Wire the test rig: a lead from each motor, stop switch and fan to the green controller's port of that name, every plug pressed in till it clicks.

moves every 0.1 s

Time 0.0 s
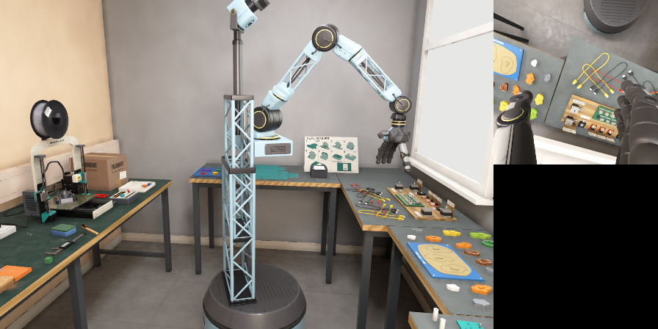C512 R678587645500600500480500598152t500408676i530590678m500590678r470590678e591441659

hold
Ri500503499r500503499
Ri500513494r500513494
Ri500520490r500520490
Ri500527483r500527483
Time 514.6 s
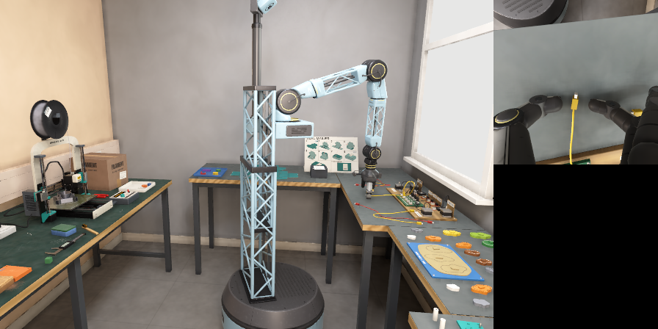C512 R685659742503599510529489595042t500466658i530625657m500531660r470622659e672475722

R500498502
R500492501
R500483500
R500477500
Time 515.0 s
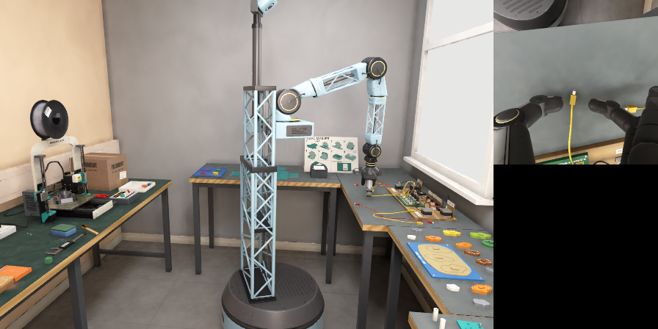C512 R685654743504599511529488595041t500467658i530625657m500531660r470622659e671471721

R500476500
R500480500
R500488500
hold
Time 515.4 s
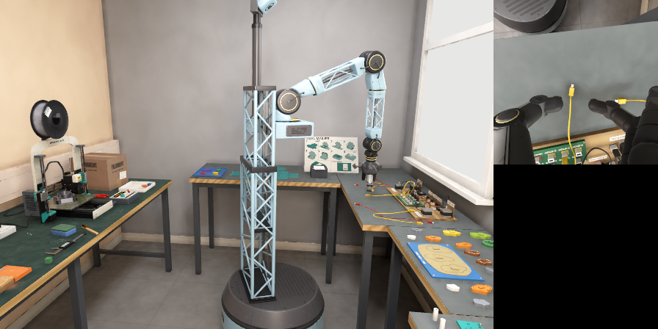C512 R685647743504599511529488595041t500467658i530625657m500531660r470622659e667464720

hold
hold
R499492488495500500500t500502499m500499500r500502498
R498485478490500501500t500506499m500495500
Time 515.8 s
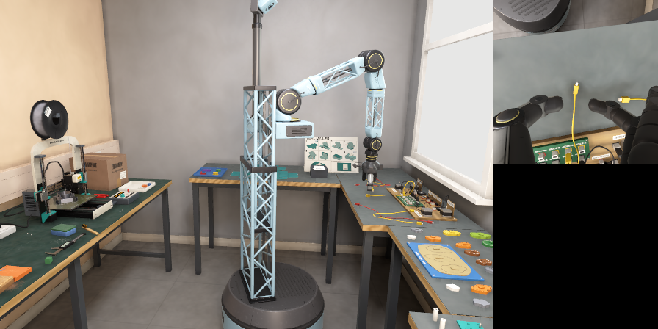C512 R685645739503600507529493595040t500468658i530625657m500531660r470622660e666462723

R498484479487499500500t500509499m500492500
R498487481486499499500t500510500m500490500
R498489482486499499500t500500499m500498499
R499489482486499498500t500497500m500500501
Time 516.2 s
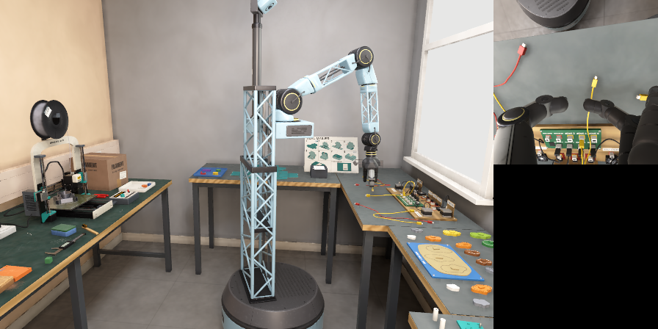C512 R684639730504599488528510595025t500474657i530625657m500523659r470621660e659457743

R499489481485499498500t500499500m500498500
R498489481485499496500t500503501m500496501e475507563
R498489482485499495500t500505500m500496500
R497489481486499494500t500503499m500497499
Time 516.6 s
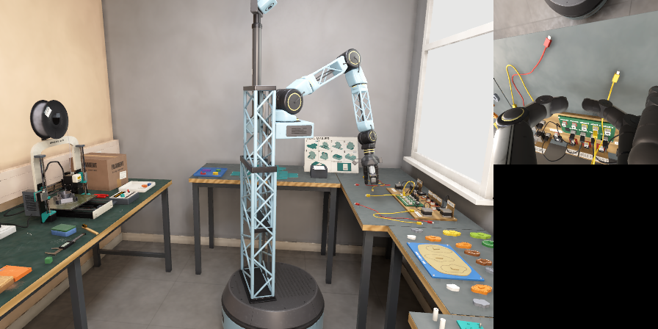C512 R684635721510595469528527592021t500476658i530625657m500520660r470621660e650459767

R498489481486499494500t500505498i500496503m500493497r500499500
R498493481487499494500t500502500i500500499m500499500r500503497
R498503483489499494500t500501500i500500499m500498500
R499509487492499495500t500500501i500503498m500503502r500503497
